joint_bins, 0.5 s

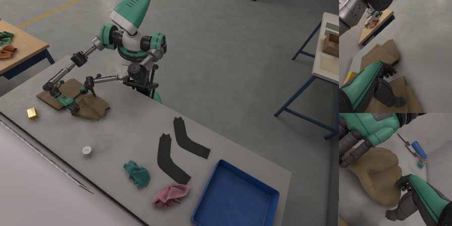R joints 66 40 -38 49 94 -87 -93, 607 -320 53, 16 6 -99, 5 100 7, 72, tips 15 3 124, 21 90 125, 4 90 125, -13 91 122, -27 92 108. L joints 84 -18 -88 47 101 -61 -48, 429 -272 45, 1 5 -100, 28 96 5, 73, tips 15 -3 124, 21 -90 126, 4 -91 125, -12 -91 121, -28 -93 108. Torso joints 240. Base. Camera 1208 531 1161, -56 -9 -82, -23 97 5

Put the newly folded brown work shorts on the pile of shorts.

125 123 128 118 126 133 119 193 128 128 128 128 128 128 128 128 128 128 128 128 128 128 128 119 124 126 119 125 132 120 194 128 128 128 128 128 128 128 128 128 128 128 128 128 128 128 128 128 128 128
